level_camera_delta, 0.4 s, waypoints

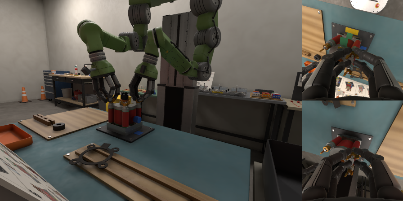R -163 118 605, 25 97 5, -90 22 37, 4, tips 18 -10 147, 18 10 147, -18 10 147, -18 -10 147. L -47 119 629, -26 97 -5, 90 22 -38, 4, tips 18 10 147, 18 -10 147, -18 -10 147, -18 10 146. Base. Camera 263, 1 20 98, 100 -3 0

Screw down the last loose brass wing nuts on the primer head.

R500501499510538502501t500500500i500500500m500500500r500499501 L499501499490538498500t500500500i500499500m500499501r500500500 B500500500
